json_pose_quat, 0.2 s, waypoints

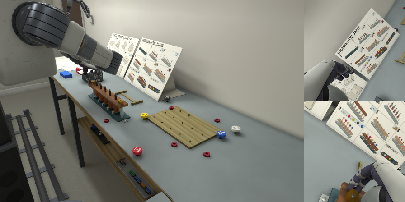R 438 183 96, 1 1 -100, 94 -35 1, 19, tips 11 29 124, 25 61 125, 5 65 125, -10 43 56, -22 42 51. L 511 378 432, 0 0 -100, -77 64 0, 96, tips 15 12 123, 21 -106 124, 4 -106 125, -13 -107 122, -28 -104 102. Base. Camera -201 -862 509, 67 61 -42, 68 -74 -1
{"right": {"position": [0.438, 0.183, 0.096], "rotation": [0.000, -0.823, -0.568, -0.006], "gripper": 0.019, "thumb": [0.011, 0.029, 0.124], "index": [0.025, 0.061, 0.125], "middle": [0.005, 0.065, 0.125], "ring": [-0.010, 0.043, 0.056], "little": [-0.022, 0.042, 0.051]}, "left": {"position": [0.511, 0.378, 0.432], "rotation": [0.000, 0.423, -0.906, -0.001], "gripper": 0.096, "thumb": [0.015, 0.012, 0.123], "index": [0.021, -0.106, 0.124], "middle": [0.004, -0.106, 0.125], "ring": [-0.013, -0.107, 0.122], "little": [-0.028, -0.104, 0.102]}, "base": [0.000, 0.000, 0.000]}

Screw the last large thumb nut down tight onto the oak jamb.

{"right": {"position": [0.438, 0.181, 0.097], "rotation": [-0.001, -0.827, -0.562, -0.005], "gripper": 0.027, "thumb": [0.012, 0.024, 0.124], "index": [0.025, 0.067, 0.125], "middle": [0.005, 0.071, 0.125]}, "left": {"position": [0.511, 0.377, 0.432]}}
